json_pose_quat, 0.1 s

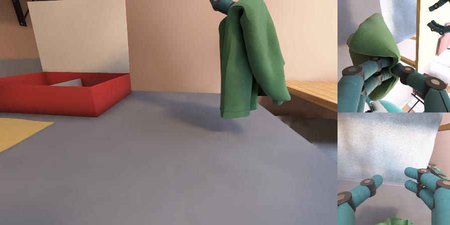R 545 -345 964, -1 0 -100, -98 -17 0, 34, tips 0 -26 146, 12 25 147, -12 25 147. L 507 -82 1045, -15 -62 -77, -17 -75 64, 0, tips 0 6 142, 12 -8 145, -12 -8 145. Base. Head 8 22. Camera 190 13 966, 92 13 -37, 14 -99 0
{"right": {"position": [0.545, -0.345, 0.964], "rotation": [0.001, 0.766, -0.642, -0.003], "gripper": 0.034, "thumb": [0.000, -0.026, 0.146], "index": [0.012, 0.025, 0.147], "middle": [-0.012, 0.025, 0.147]}, "left": {"position": [0.507, -0.082, 1.045], "rotation": [0.336, 0.935, -0.107, -0.042], "gripper": 0.000, "thumb": [0.000, 0.006, 0.142], "index": [0.012, -0.008, 0.145], "middle": [-0.012, -0.008, 0.145]}, "base": [0.000, 0.000, 0.000], "head": [0.138, 0.384]}

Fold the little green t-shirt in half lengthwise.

{"right": {"gripper": 0.033}, "left": {"position": [0.514, -0.072, 1.055], "rotation": [0.332, 0.939, -0.082, -0.034], "thumb": [0.000, -0.010, 0.133], "index": [0.012, 0.007, 0.138], "middle": [-0.012, 0.007, 0.139]}}
